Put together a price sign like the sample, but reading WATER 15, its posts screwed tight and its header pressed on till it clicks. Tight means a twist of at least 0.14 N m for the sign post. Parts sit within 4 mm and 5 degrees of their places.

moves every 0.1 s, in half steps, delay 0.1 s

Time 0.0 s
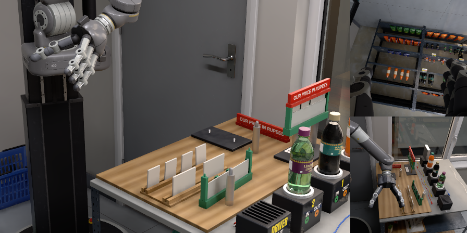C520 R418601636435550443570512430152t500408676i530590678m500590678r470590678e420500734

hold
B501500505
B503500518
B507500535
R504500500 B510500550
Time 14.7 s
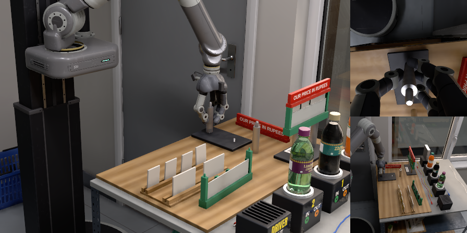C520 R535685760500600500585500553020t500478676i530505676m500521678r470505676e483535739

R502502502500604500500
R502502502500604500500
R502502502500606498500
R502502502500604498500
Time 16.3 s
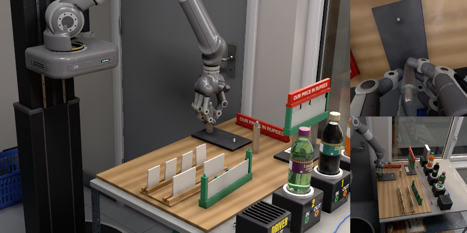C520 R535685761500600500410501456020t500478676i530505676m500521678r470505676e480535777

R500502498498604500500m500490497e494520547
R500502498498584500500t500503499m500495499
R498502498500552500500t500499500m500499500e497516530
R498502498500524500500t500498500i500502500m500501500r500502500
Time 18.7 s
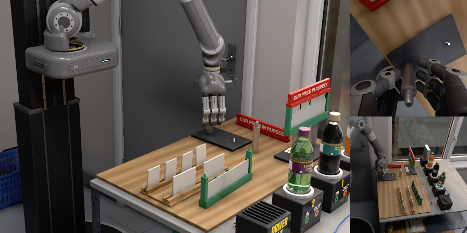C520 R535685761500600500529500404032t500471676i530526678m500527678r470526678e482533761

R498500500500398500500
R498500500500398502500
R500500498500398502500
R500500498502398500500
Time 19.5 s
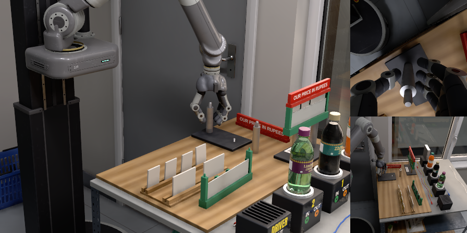C520 R535685761500600500595500533032t500471676i530526678m500527678r470526678e483534742

R498500500500398500500
R498500500500398500500
R500500500500398500500
R500500500500398500500
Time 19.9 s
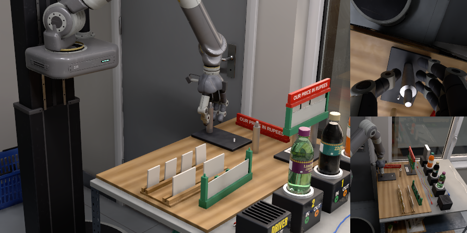C520 R535685761500600500542500591032t500471676i530526678m500527678r470526678e483537734

R500500500500398500500
R500500500500398500500i500499500m500499500r500499500
R500500500500396500500t500505500i500495500m500494500r500495500
R500500500500396500500
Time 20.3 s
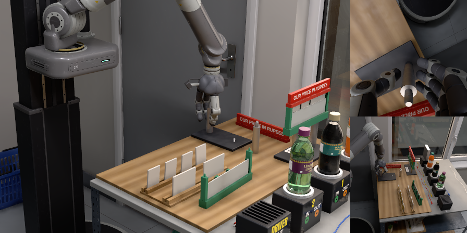C520 R535685761500600500465500594032t500471676i530526678m500527678r470526678e483540726

R500500500500400500500i500495500m500494500r500495500
R500500500500402500500t500505500i500495500m500496500r500495500
R500500498500418500500t500501499i500499499m500498499r500499499
R500500498500448500500t500504498i500499499m500497498r500499499
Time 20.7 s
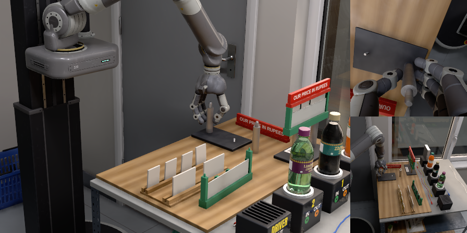C520 R535685761500600500409500541023t500476676i530521678m500522679r470521678e483543720

R500500500500474500500t500507498i500498499m500495498r500498499
Rt500508497i500497499m500494498r500497499
Ri500497499m500493498r500497499
Rt500507498i500497499m500492498r500497499
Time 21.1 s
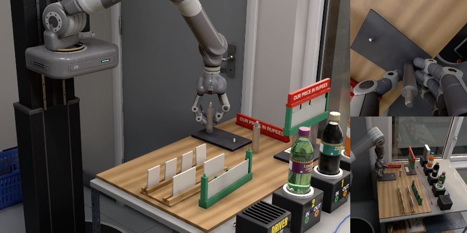C520 R535686761500600500401500516021t500478675i530518677m500522678r470518677e483544718

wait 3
R498498500
hold
Rr500499500
Ri500499500m500492498
hold
R498498500500506500500
R498498500500542500500t500508497e501482528
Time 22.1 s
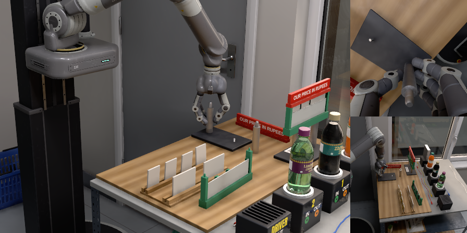C520 R535685761500600500401500517020t500478675i530515676m500522679r470515676e483544718

R498500500500582500500m500491497
R498500500500600500500
R498498500500602500500
R498498500500602500500
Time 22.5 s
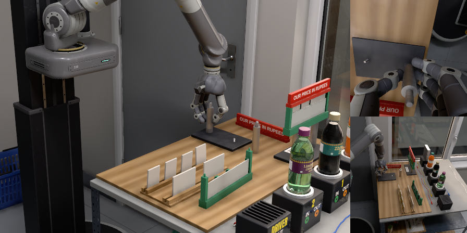C520 R535686760500600500423500563020t500478675i530515676m500522679r470515676e483541724

R498500502498604500500
R498498502500606500500
R500498502500606500500
R500500502500606500500
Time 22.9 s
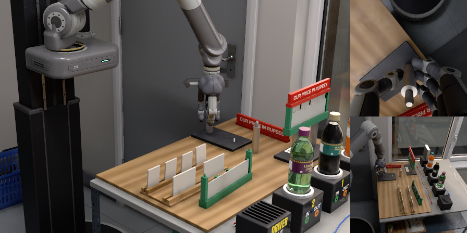C520 R535686760500600500503500600020t500478675i530515676m500522678r470515676e483537732

R500498502500606500500
R500498502500606500500
R500500502500606500500
R500498502500606500500
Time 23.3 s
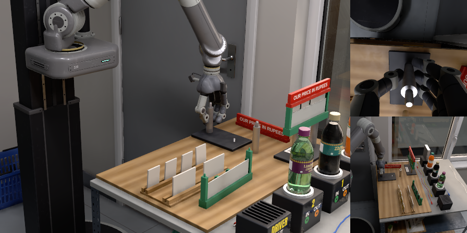C520 R535686760500600500576500566020t500478675i530515676m500522678r470515676e483535740

R502498502500606500500
R502500502500604500500
R502500500498604500500
R502498500498606500500
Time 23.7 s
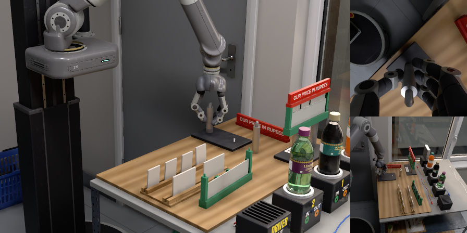C520 R535686761500600500599500489020t500478675i530515676m500522678r470515676e483533749

R502498500500606498500
R502500500500606498500
R502500500500606500500
R502500500500604500500
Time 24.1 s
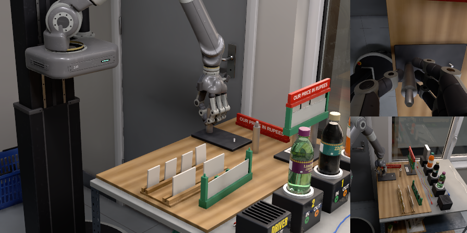C520 R535686761500600500559500420020t500478675i530515676m500522678r470515676e482533759

R500500498500606500500
R500500498500606500500
R500500498500606500500
R500500498500606500500
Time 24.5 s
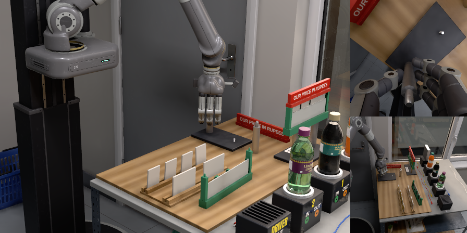C520 R535686761500600500481500402020t500478675i530515676m500522678r470515676e481534769

R500500498498604500500
R500500498498604500500
R498500498500606500500
R498500498500606500500
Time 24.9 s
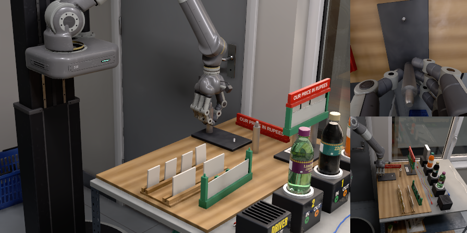C520 R535686761500600500415500447020t500478675i530515676m500522678r470515676e480537780

R498500498500604500500
R498500500500604500500
R498500500500604500500t500507498m500493498
R498500500500578500500t500503499m500497499
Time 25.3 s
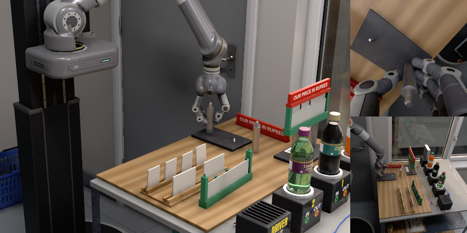C520 R535686761500600500403500526020t500478675i530515676m500522678r470515676e478542792

R498500500500544500500t500499500m500501500
R498500500500520500500t500498500i500502500m500502500r500502500
Rt500497500i500504500m500503500r500504500
Rt500496500i500505500m500504500r500505500
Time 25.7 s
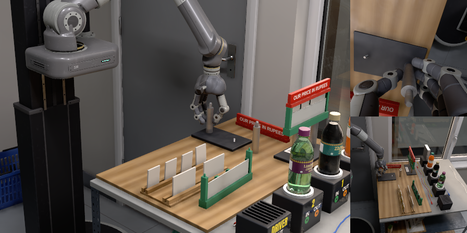C520 R535686761500600500416500555024t500476675i530516676m500523679r470516676e477545797

Rt500495500i500508501r500508501
Ri500507501r500507501
R500498500500498500500t500498500i500506501r500506501
R500498500500466500500
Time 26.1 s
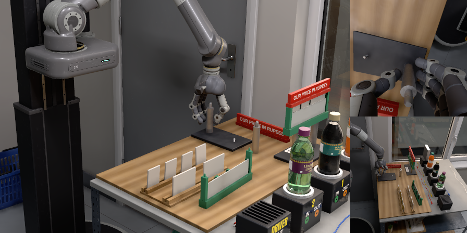C520 R535686761500600500416500554032t500472675i530523677m500527679r470523677e477545797

R500500500500424500500i500502501r500502501
R500500498500402500500
R500500498500398500500
R500500500500400500500
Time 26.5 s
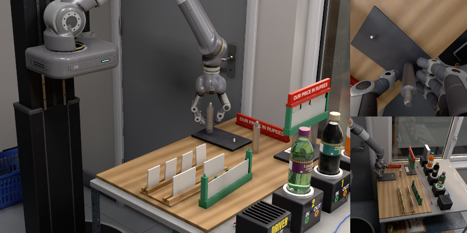C520 R535686761500600500400500499032t500471675i530526678m500527679r470526678e478541791

R500498500500400500500
R500498500500400500500
R500500500500400500500
R500500500500400500500
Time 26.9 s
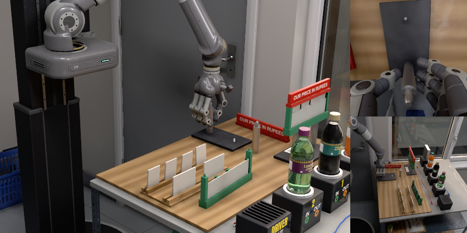C520 R535686761500600500430500428032t500471675i530526678m500527679r470526678e480537780

R500498500500400500500
R498500500500400500500
R498500500500400502500
R500498500500400502500
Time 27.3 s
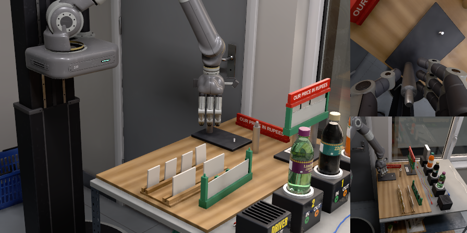C520 R535686761500600499502499400032t500471675i530526678m500527679r470526678e481534771

R500500500502400500500
R500500498502400500500
R500500498500400500500
R500500500500400500500
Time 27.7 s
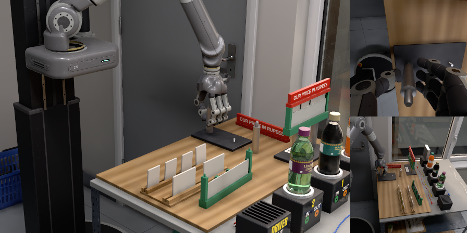C520 R535686760500600500572500431032t500471675i530526678m500527679r470526678e482533761

R498500500500400500500
R498500500500400500500
R500500500500400500500
R500500500500400502500
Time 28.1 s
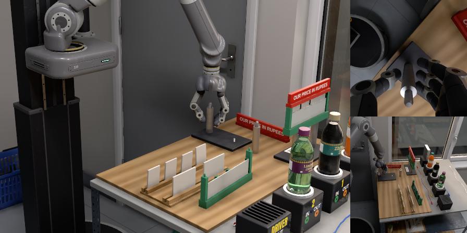C520 R535686761501600500600499502032t500471675i530526678m500527679r470526678e482533752

R500500498500400502500
R500500498500400500500
R500498500500400500500
R500498500500402500500
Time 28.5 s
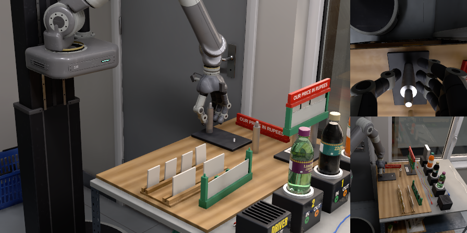C520 R535686761500600500569500572032t500471675i530526678m500527679r470526678e483535743

R500500500500400500500
R498502500500400500500
R498500500500400500500t500502500i500498500m500496499r500498500
R500500500500400500500t500504500i500495500m500494499r500495500
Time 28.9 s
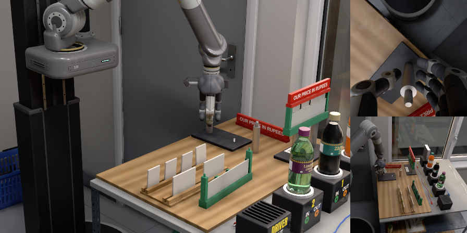C520 R535686761500600500498500600032t500471675i530526678m500527679r470526678e483537734

R500500500500400500500
R500500500500400500500t500504500i500495500m500495500r500495500
R500500500500402500500t500504500i500496500m500496500r500496500
R500500500500426500500t500504500m500501500
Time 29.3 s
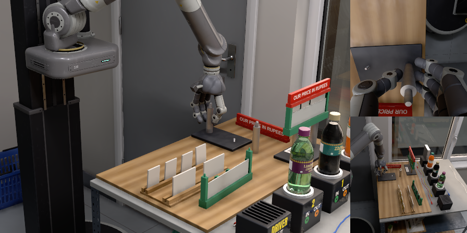C520 R535686761500600500428500570023t500475675i530521678m500522678r470521678e483540727

R500500498500456500500t500501500i500499500m500498500r500499500
R500500500500480500500t500504498i500499499m500496498r500498499
R498500500500494500500t500507497i500497498m500493497r500497498
Rm500494498
